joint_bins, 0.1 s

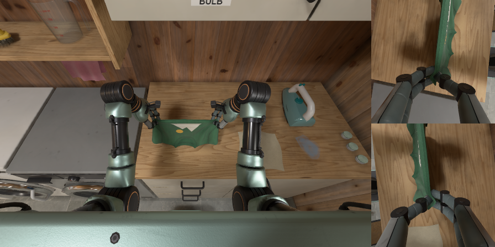R joints 14 -8 110 10 -110 8, 507 -129 1051, 21 31 -93, 98 -7 20, 0, tips 0 -9 145, 12 3 146, -12 3 145. L joints 14 -9 110 10 -110 8, 507 127 1052, 21 -31 -93, -98 -7 -20, 0, tips 0 9 145, 12 -3 146, -12 -5 146. Torso joints 871. Base. Head 0 57. Camera 123 0 1619, 54 0 -84, 0 -100 0

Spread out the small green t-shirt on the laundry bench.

133 128 118 125 128 127 0 128 128 128 128 128 128 128 128 128 133 128 118 125 129 127 0 128 128 128 128 128 128 128 128 128 128 128 128 128 128 128
